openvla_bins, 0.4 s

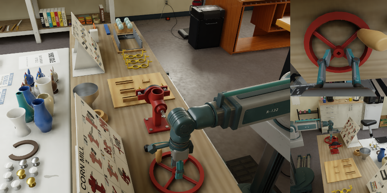R 115 265 927, 1 81 58, -17 -57 80, 46. Base. Camera 771, -1 -82 -58

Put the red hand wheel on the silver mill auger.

128 128 128 128 128 128 1 128 128 128
